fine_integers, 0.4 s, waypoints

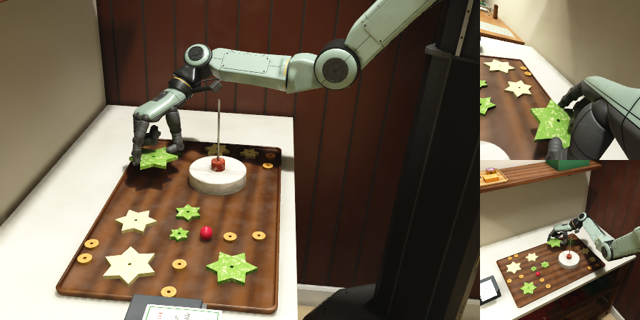R 515 -475 71, 24 21 -95, 96 -21 19, 40, tips 22 21 129, 28 109 152, 8 52 89, -13 48 80. Base. Camera 1125 385 624, -64 -61 -47, -70 71 4
51494,-47518,7104,-23812,-19742,-4967,4023,2216,2150,12928,2753,10945,15156,803,5221,8949,-1337,4843,7950,0,0,0

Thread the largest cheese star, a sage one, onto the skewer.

49774,-46603,14415,-25352,-18099,-5033,2488,2207,2244,12915,2753,10241,15159,805,5218,8912,-1335,4842,7960,-12,0,11
